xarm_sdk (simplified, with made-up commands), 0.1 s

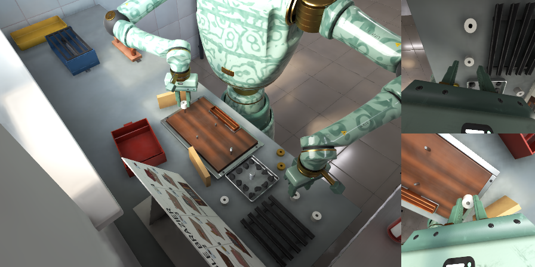R 347 -62 75, 9 5 -99, 54 -84 0, 24. L 403 441 59, 0 0 -100, 89 -46 0, 43. Base. Camera 865 490 828, -46 -42 -78, -63 78 -5
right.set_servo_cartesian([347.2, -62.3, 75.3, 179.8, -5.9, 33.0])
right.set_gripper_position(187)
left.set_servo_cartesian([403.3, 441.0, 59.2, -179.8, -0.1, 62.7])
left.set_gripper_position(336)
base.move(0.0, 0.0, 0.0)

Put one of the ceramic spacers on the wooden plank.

right.set_servo_cartesian([346.8, -61.9, 72.7, 179.8, -5.9, 33.0])
right.set_gripper_position(112)
left.set_servo_cartesian([403.3, 440.9, 59.2, -179.8, -0.1, 62.7])
base.move(-0.1, 0.0, 0.0)
